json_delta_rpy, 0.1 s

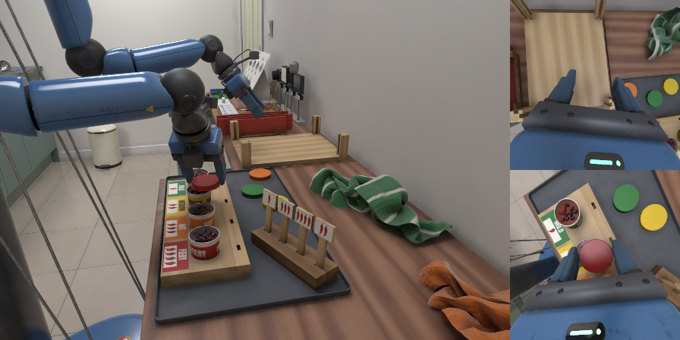R 380 -60 99, 15 43 -89, 95 -32 0, 61. L 568 254 161, 60 -16 -79, -26 -97 0, 67. Base. Camera 345 -754 400, 19 90 -39, 98 -21 -1

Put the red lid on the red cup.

{"right": {"position": {"x": -1.7, "y": -22.5, "z": 1.1}, "rotation": {"roll": 0.1, "pitch": 0.0, "yaw": -1.5}, "grip": 0.63}}
